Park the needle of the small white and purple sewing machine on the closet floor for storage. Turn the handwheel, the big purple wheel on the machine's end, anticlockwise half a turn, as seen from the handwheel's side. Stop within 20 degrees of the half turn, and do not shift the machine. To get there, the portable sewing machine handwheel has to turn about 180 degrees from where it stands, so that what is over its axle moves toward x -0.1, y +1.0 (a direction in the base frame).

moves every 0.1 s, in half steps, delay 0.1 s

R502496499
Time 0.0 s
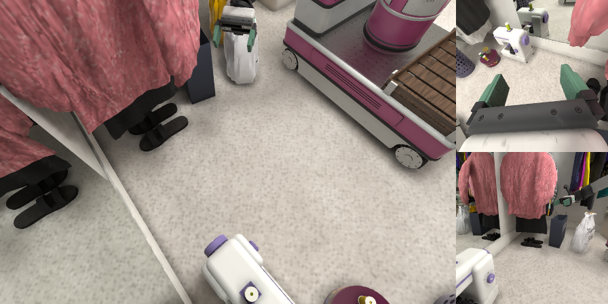C563 R499636407478533408403504524094e531608457

R507500493500498500500
R514508481499494498500
R522518464498490497500
R529526447498486497500
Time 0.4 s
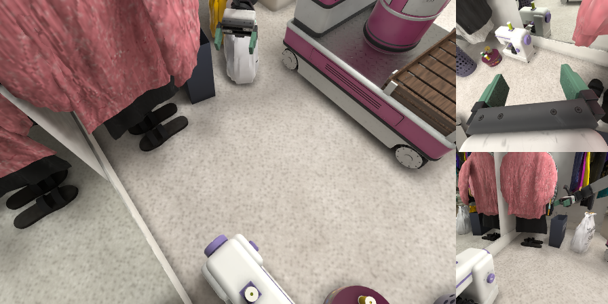C563 R500638404481532407403505522094e531609456

R532536430497480495500
R532544418497476495500
R524548410495476496500
R517550407495476496500
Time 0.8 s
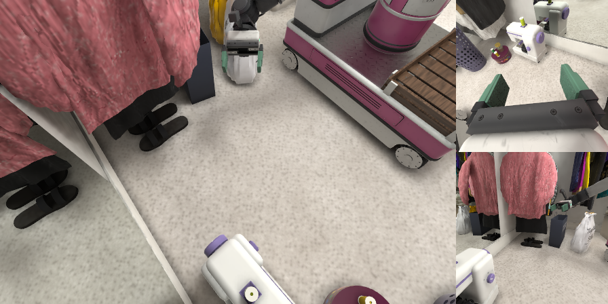C563 R507646389495531405401508508094e530617445

R508552408495478496500
R499552409495478496500
R492550409495478496500
R485550409495478496500
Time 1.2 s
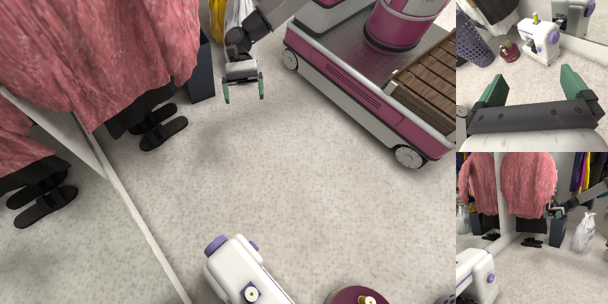C563 R508657370511527404401511492094e523629428

R481550411493480497500
R475550413493482497500
R469550415494482499500
R466550417494482499500
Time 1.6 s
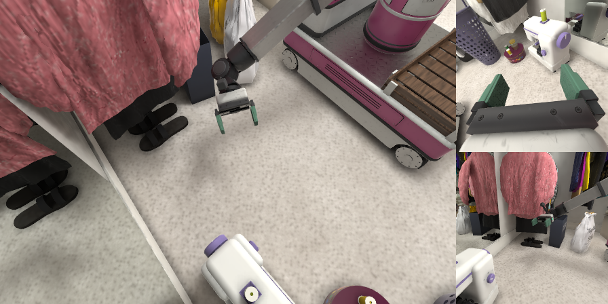C563 R503668352525523406403513478094e512642410

R461550417493484497500
R458548420493484497500
R454548420494484499500
R452546421493484500500
